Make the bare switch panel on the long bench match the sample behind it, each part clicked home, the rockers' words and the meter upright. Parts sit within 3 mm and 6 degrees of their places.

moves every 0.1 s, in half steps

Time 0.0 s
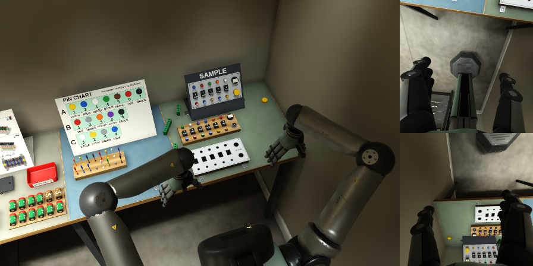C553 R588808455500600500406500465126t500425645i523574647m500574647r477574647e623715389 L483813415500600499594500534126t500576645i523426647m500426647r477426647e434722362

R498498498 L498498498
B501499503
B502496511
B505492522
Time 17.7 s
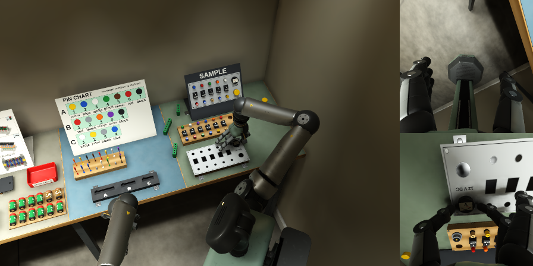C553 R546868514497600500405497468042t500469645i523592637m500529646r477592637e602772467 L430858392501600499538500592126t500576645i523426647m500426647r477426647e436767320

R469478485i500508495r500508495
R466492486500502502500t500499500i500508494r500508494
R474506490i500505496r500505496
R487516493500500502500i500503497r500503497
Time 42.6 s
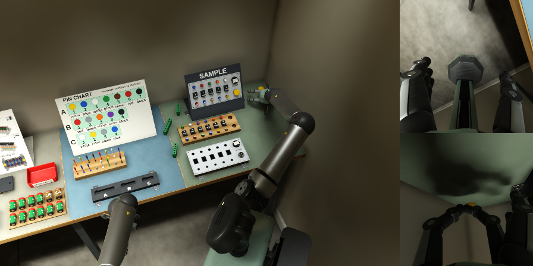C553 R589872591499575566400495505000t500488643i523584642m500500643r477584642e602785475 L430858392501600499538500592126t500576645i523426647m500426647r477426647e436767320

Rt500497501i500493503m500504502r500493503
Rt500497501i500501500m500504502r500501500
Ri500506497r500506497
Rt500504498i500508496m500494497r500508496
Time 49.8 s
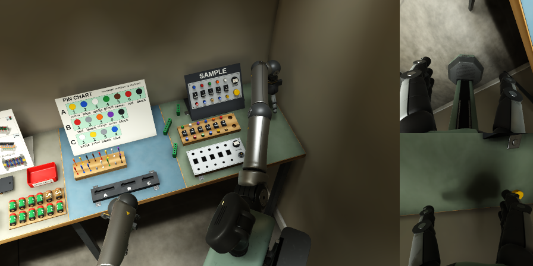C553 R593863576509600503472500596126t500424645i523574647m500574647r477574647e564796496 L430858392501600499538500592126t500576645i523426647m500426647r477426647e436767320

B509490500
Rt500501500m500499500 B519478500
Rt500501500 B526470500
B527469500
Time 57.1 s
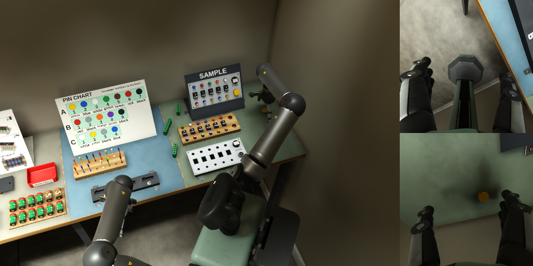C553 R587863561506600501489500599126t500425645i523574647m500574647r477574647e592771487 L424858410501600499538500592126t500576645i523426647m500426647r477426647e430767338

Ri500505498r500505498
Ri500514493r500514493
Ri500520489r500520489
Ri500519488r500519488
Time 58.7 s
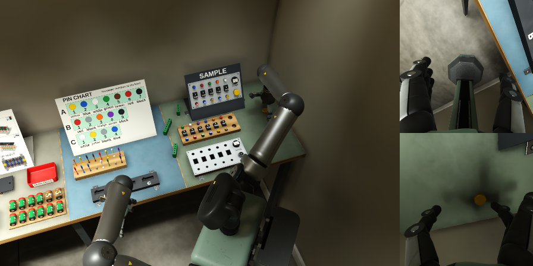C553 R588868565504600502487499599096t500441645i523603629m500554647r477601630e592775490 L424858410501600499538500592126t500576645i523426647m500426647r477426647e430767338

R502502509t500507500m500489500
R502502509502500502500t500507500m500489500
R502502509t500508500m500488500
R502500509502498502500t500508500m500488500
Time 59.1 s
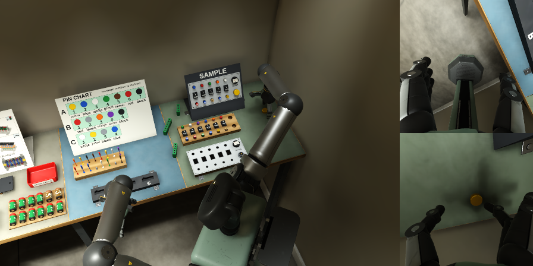C553 R588869567503600502487498599075t500448645i523603629m500541647r477601630e591776492 L424858410501600499538500592126t500576645i523426647m500426647r477426647e430767338

R502500509502498502500t500509500m500488500
R503502507t500509500m500489500
R502502509502500502500t500509500m500495500
R502502509502498502500t500509500m500496500
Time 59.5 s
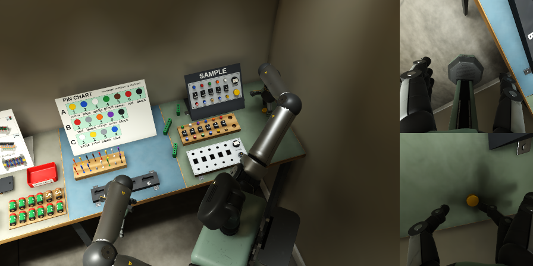C553 R588870570501600503486497599054t500458645i523603629m500530647r477601630e590777493 L424858410501600499538500592126t500576645i523426647m500426647r477426647e430767338

R502502509502498502500t500509500
R502502509502500502500t500510500
R503502507502500502500t500502499m500495499r500501499
R503504505t500506499i500498502m500488497r500499501
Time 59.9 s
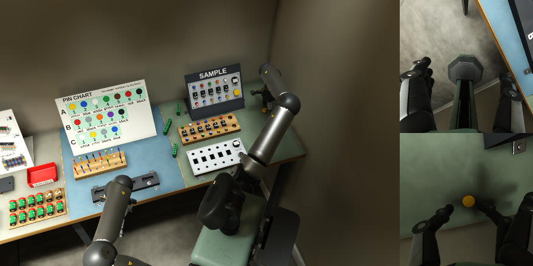C553 R588870572500600504486496599043t500466645i523603629m500526646r477601630e590779494 L424858410501600499538500592126t500576645i523426647m500426647r477426647e430767338

R503508505t500503500i500500499m500501500r500501499
R502510502t500503500i500500499m500501500
R502508502t500503500i500502498m500506501r500502498
R502508502t500502500i500502498
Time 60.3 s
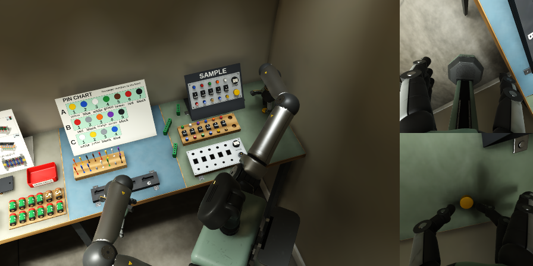C553 R589873573500600504486496599039t500469645i523600632m500526646r477601631e589780496 L424858410501600499538500592126t500576645i523426647m500426647r477426647e430767338

R502508500
R500510498i500504496r500503497
R500510498i500504496
R500510498
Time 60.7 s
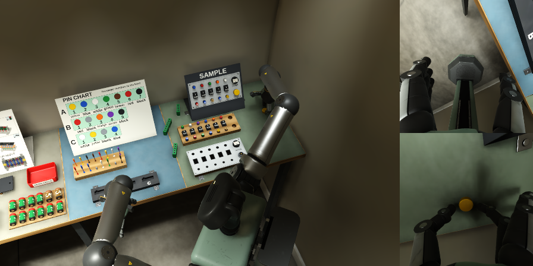C553 R589876574500600504486496599040t500470645i523599632m500527646r477601631e589782496 L424858410501600499538500592126t500576645i523426647m500426647r477426647e430767338

R501508496
R501510496
R501508496
R500504498
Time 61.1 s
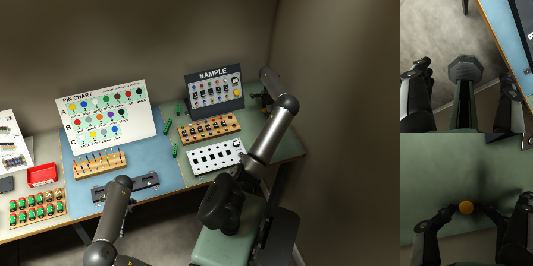C553 R588878573500600504486496599040t500470645i523599632m500528646r477601631e590783497 L424858410501600499538500592126t500576645i523426647m500426647r477426647e430767338

hold
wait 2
R503500497t500503500i500503497m500497500r500502498
R503502497t500505500m500496500
Rm500496500
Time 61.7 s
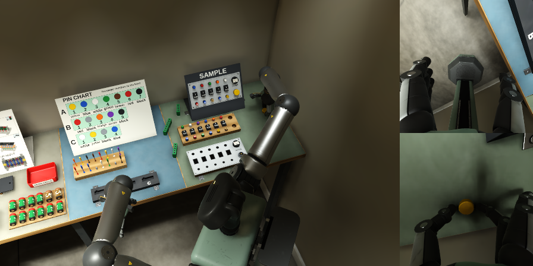C553 R589878573500600504486496599036t500472645i523599633m500525646r477600631e590783497 L424858410501600499538500592126t500576645i523426647m500426647r477426647e430767338

Rt500505500m500496500
Rt500505500m500496500
R500498500t500505500m500496500
Rt500503499m500497499
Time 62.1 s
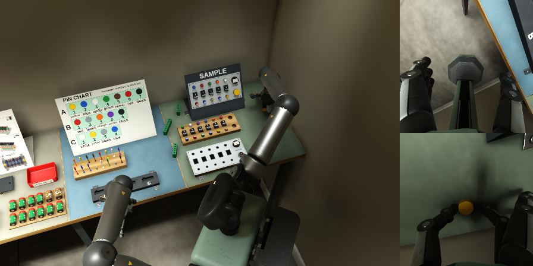C553 R589878573500600504486496599028t500476645i523598633m500522646r477600631e590784497 L424858410501600499538500592126t500576645i523426647m500426647r477426647e430767338

R500496498t500508497i500502498m500488496r500500499
R501484496t500513495i500498501m500479492r500497503
R501468496t500515495i500496503m500477491r500494504
R501446496t500515495i500495503m500477491r500494504
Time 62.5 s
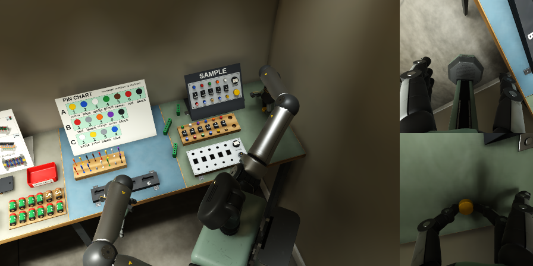C553 R589875573500600504486496599025t500477644i523593637m500520646r477596635e590782496 L424858410501600499538500592126t500576645i523426647m500426647r477426647e430767338

R497430493i500497502r500494505
R489438477i500499501r500493504
R480458463r500493504
R480476463i500502499r500494504
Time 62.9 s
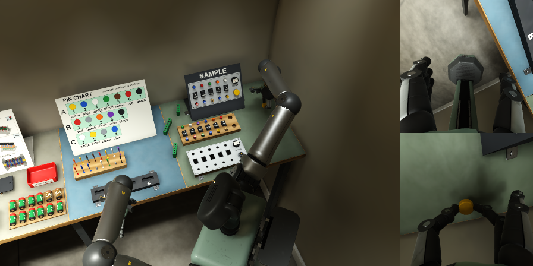C553 R586863570500600504486496599025t500478644i523588640m500520646r477587641e590775492 L424858410501600499538500592126t500576645i523426647m500426647r477426647e430767338

R486488470r500493504
R492496482
Rr500498501
Rr500498501
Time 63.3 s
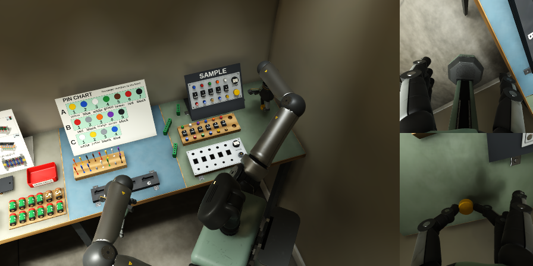C553 R584862566500600504486496599025t500478644i523589640m500520646r477581644e592773489 L424858410501600499538500592126t500576645i523426647m500426647r477426647e430767338

hold
B499501500
B494508500
B485519500
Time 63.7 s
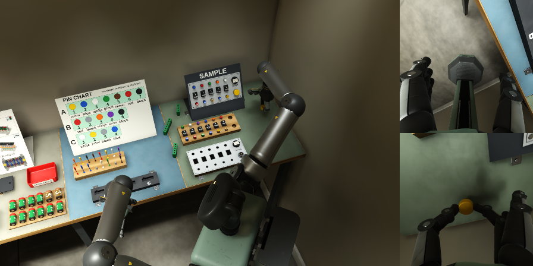C553 R584863565500600503486497599025t500478644i523589640m500520646r477580645e593773487 L424859409501600499538501592126t500576645i523426647m500426647r477426647e430767336

B477529501
B474533501
B478528501
B488515500
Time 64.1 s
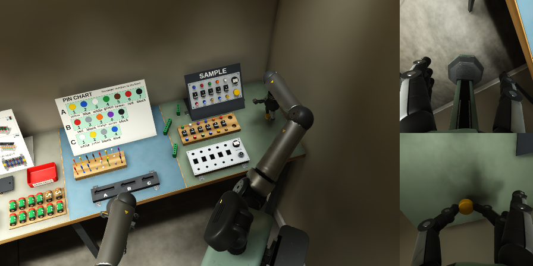C553 R589861547500600505486495599025t500478644i523589640m500520646r477580645e597773472 L429858391500600500538500592126t500576645i523426647m500426647r477426647e435767320

hold
hold
hold
hold
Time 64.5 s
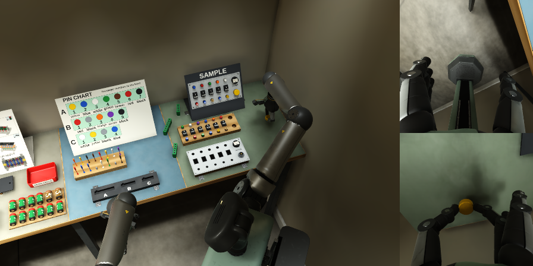C553 R588863550500600503485497599025t500478644i523589640m500520646r477580645e597774472 L429859394501600499538501592126t500576645i523426647m500426647r477426647e435767321

hold
hold
hold
hold
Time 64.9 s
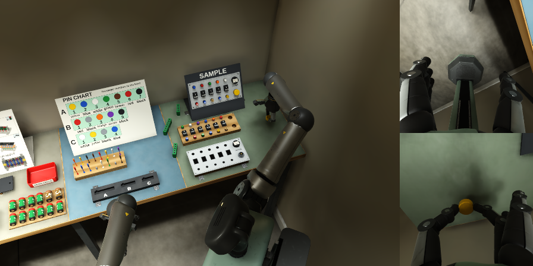C553 R589862548500600504486496599025t500478644i523589640m500520646r477580645e597773471 L429858392501600500538500592126t500576645i523426647m500426647r477426647e435767320

hold
R493496484500488500500
R484496472500474500500
R479496467502466500500
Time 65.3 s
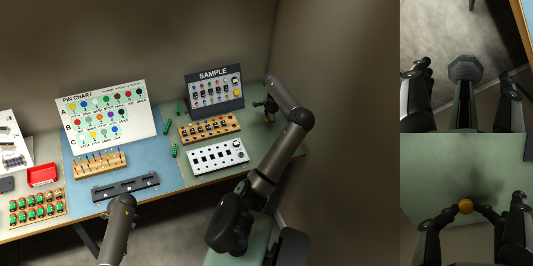C553 R587862546500600504477496597025t500478644i523589640m500520646r477580645e598772469 L429858392501600499538500592126t500576645i523426647m500426647r477426647e435767320

R477498466502464500500
R479498467500466500500
R479498467500466500500
R477498466500464502500
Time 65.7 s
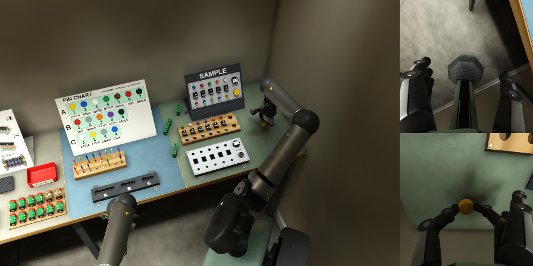C553 R582862539499600504452496587025t500478644i523589640m500520646r477580645e601769464 L429858392501600499538500592126t500576645i523426647m500426647r477426647e435767320

R479498467500464502500
R479498465500464500500
R477498466500464500500
R477498466500464500500
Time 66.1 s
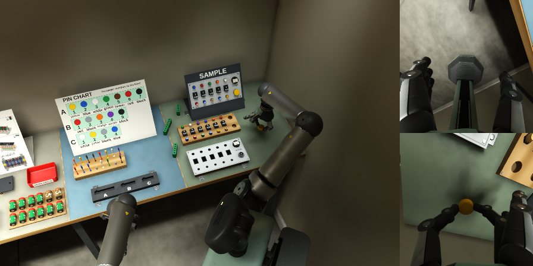C553 R577862532498600503430496571025t500478644i523589640m500520646r477580645e602767460 L429858392501600499538500592126t500576645i523426647m500426647r477426647e435767320

R477498466500464500500
R479496467500464500500
R477498466500464500500e507496489
R479498467500466500500e514508491
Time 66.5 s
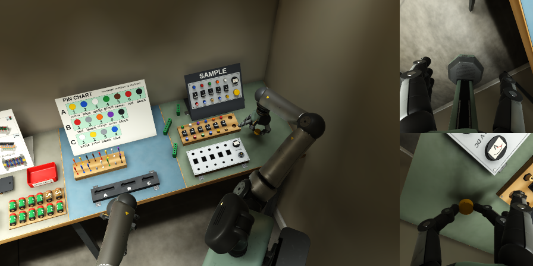C553 R571862525497600503413496550025t500478644i523589640m500520646r477580645e603765457 L429858392501600499538500592126t500576645i523426647m500426647r477426647e435767320

R477498466500464502500e520518494
R477498466500464502500e519520496
R479498467500464500500e513510497
R479498467500466500500e505500495
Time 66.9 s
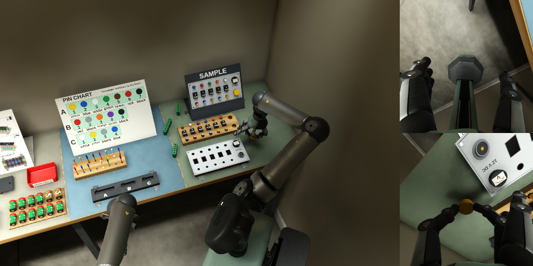C553 R566862518496600502403496524025t500478644i523589640m500520646r477580645e607768455 L429858392501600499538500592126t500576645i523426647m500426647r477426647e435767320

R477498466500466500500e507506497
R477498466500464500500e512518501
R479498467500464500500e510512500
R479498467500466500500
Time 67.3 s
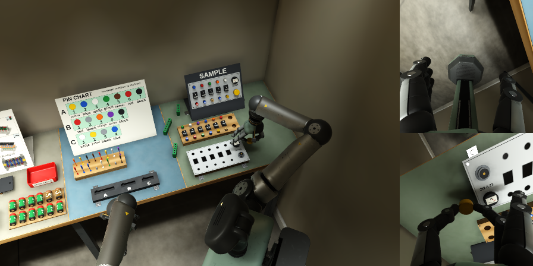C553 R561862511496600501400496498025t500478644i523589640m500520646r477580645e610769454 L429858392501600499538500592126t500576645i523426647m500426647r477426647e435767320

R477498466500466500500
R477498466500464500500
R477498466500466500500
R474500459500480500500
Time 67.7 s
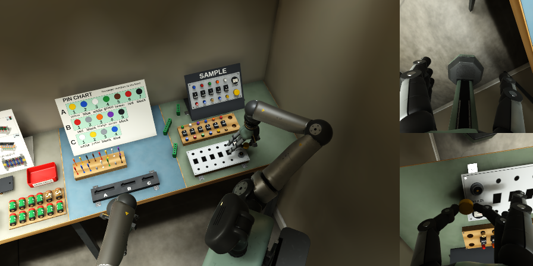C553 R556862504496600500404496472025t500478644i523589640m500520646r477580645e610768452 L429858392501600499538500592126t500576645i523426647m500426647r477426647e435767320

R471506457500492500500
R479514467
R489520483
R495514493
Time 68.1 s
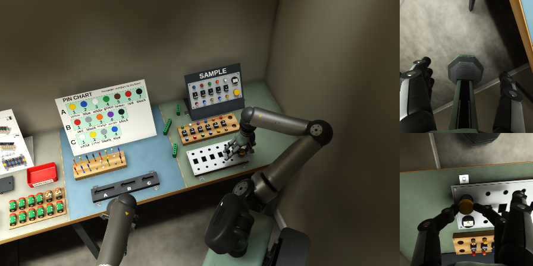C553 R551865498496600500405497468025t500478644i523589640m500520646r477580645e610769453 L429858392501600499538500592126t500576645i523426647m500426647r477426647e435767320

hold
hold
hold
R500502498
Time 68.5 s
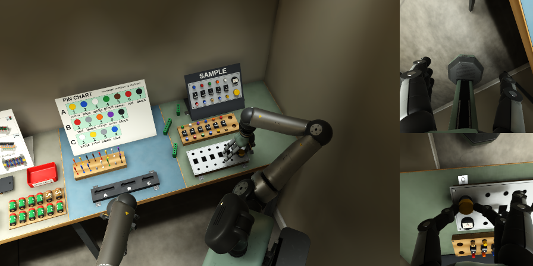C553 R551866498496600500405496468025t500478644i523589640m500520646r477580645e610770453 L429858392501600499538500592126t500576645i523426647m500426647r477426647e435767320

R500508500498500500500
R500510500
R502508500
R502506498
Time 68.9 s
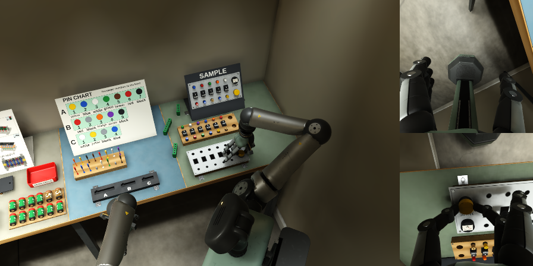C553 R551868498496600499405496468025t500478644i523589640m500520646r477580645e610771455 L429858392501600499538500592126t500576645i523426647m500426647r477426647e435767320

R500506498
R500504498
R500504498
hold
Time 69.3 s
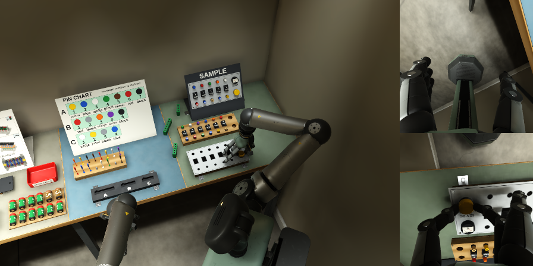C553 R551869498496600499405496468025t500478644i523589640m500520646r477580645e610771456 L429858392501600499538500592126t500576645i523426647m500426647r477426647e435767320

hold
Rt500511497m500483494
Rt500504499m500494498
Rt500499500m500501500
hold
Rt500499500
Rt500499500m500501500
Rt500497500m500502500
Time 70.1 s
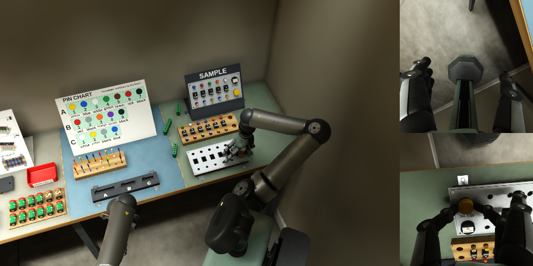C553 R551870498496600499405496468029t500475645i523589640m500522646r477580645e610771456 L429858392501600499538500592126t500576645i523426647m500426647r477426647e435767320

Rt500495500m500504500
Rt500496500i500501499r500501499
Ri500507495m500503500r500512493
Ri500508494m500502500r500514492
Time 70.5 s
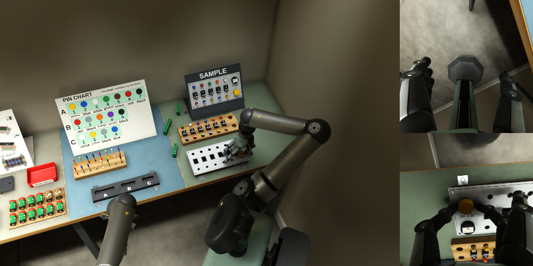C553 R551870498496600499405496468037t500471645i523591639m500526646r477583643e610771456 L429858392501600499538500592126t500576645i523426647m500426647r477426647e435767320

Ri500508494m500502500r500515491
R501494496i500505496r500511492
R501484496i500506494
R499474496i500504496
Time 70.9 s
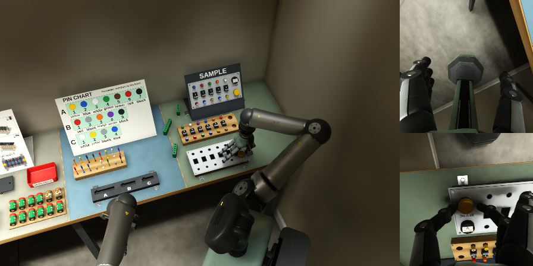C553 R551868498496600499405496468039t500471645i523599633m500528646r477598633e610771455 L429858392501600499538500592126t500576645i523426647m500426647r477426647e435767320

R485472493i500504496r500504496
R470478489500500502500i500502498
R468492489r500503497
R476506490500500502500r500504496
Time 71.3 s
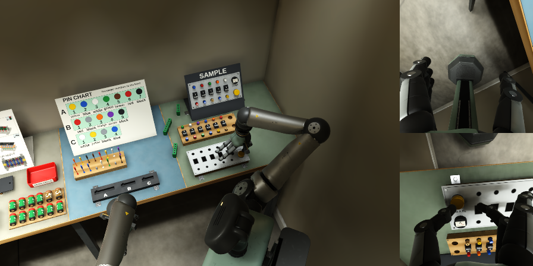C553 R546864496496600499405495468039t500471645i523597634m500528646r477599632e608770456 L429858392501600499538500592126t500576645i523426647m500426647r477426647e435767320

R489518493i500505495r500504496
R497522495
R499526496t500499501
R499532496498500502500
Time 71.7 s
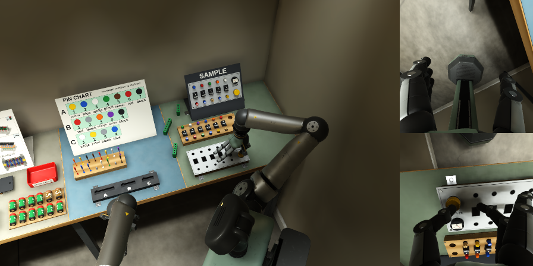C553 R544866496496600500405496469038t500472643i523598633m500528646r477599632e607771459 L429858392501600500538500592126t500576645i523426647m500426647r477426647e435767320

R498532498t500498502
hold
Rt500497503
Rt500496504
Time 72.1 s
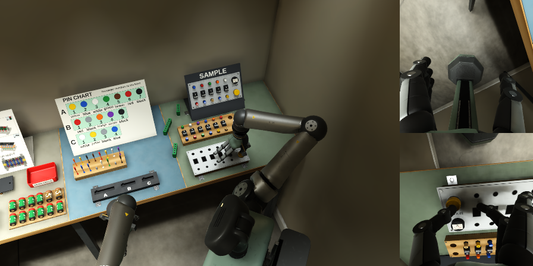C553 R544867496498600500405498469038t500472643i523598633m500528646r477599632e606771460 L429858391501600500538500592126t500576645i523426647m500426647r477426647e435767321

R498524498t500497503m500499500r500504497
R493502503t500501502m500496500
R483482511t500505502
R457478537t500509501m500496501
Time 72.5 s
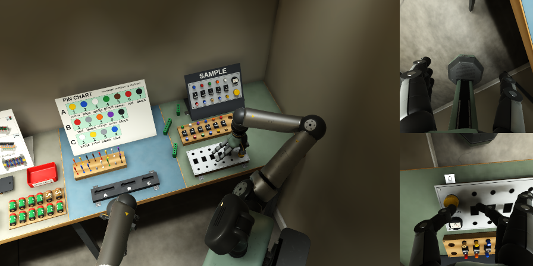C553 R542866497497600499405497469035t500472645i523598633m500525646r477602630e605771460 L429859392501600499538500592126t500576645i523426647m500426647r477426647e435767320

R431482558499500504500t500504500m500496500
R418492565500500500500t500505500m500496500
R415496569502500498500t500502499
R417498569502500498500t500507498i500503497m500490497r500497502
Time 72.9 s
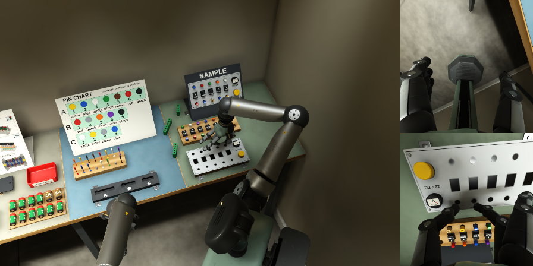C553 R526864511497600498405496469025t500478645i523598633m500521646r477603629e591773475 L429858392501600499538500592126t500576645i523426647m500426647r477426647e435767320

R419498570503500497500t500501500i500505496m500498500r500500499
R424498565t500504499i500504496m500494498r500499500e400500543
R424496563502500498500t500499501i500505496m500503502r500502498e397490530
R422496562504500499500r500501500e389488520
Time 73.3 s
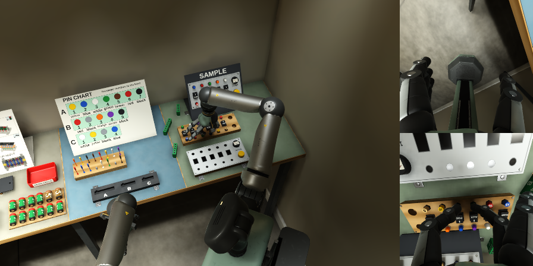C553 R508864527499600499405499469017t500481644i523599632m500516645r477601630e569773486 L429858392501600499538500592126t500576645i523426647m500426647r477426647e435767320

R422496564
R425498559i500503497m500501500r500501500
R435498551
R455502537
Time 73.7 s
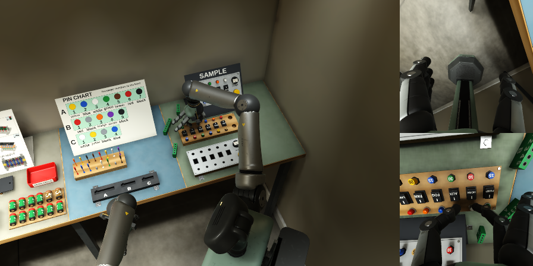C553 R493864540500600500405500469021t500480645i523600631m500519647r477603629e546772487 L429858392501600499538500592126t500576645i523426647m500426647r477426647e435767320

R472504524i500503497
R488502509
hold
hold
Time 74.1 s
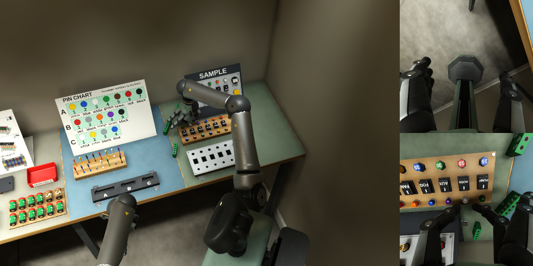C553 R488865544500600500405500469021t500480645i523600631m500519646r477602630e540774488 L429858392501600499538500592126t500576645i523426647m500426647r477426647e435767320

R502516500
R502534502
R503538503
R502530498500500500500
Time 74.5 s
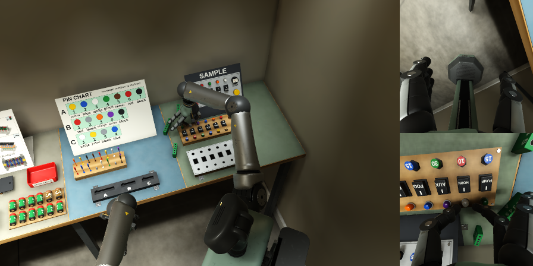C553 R489871544500600500405500469021t500480645i523600631m500519646r477602630e540777489 L429858392501600499538500592126t500576645i523426647m500426647r477426647e435767320

R501514496
R501500496
hold
hold
